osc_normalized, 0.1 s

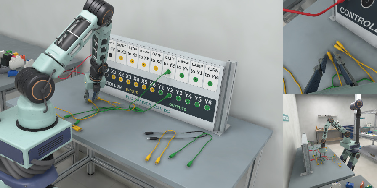R 548 180 26, 28 42 -87, 83 -56 0, 28. Base. Camera -715 -863 796, 79 46 -41, 52 -85 6

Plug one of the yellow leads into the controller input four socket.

[0.001, 0.003, -0.004, 0.000, 0.000, 0.000, 0.59, 0.000, 0.000, 0.000]
